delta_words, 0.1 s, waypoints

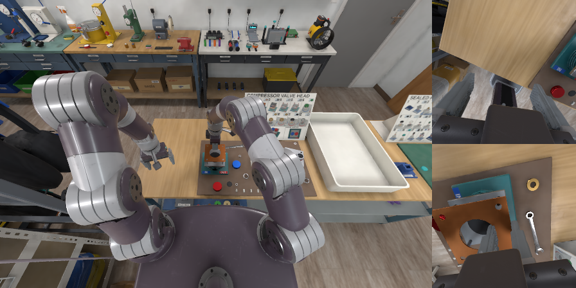R -5 708 485, -1 100 0, 1 0 100, 24. L -248 637 336, 0 100 1, 96 0 27, 94. Base. Head 0 55. Camera 852, 0 82 57, 100 0 0

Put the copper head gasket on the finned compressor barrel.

R right 1 down 4 tipaway 1 close 6 L right 0 cw 1 B501501499 E500500
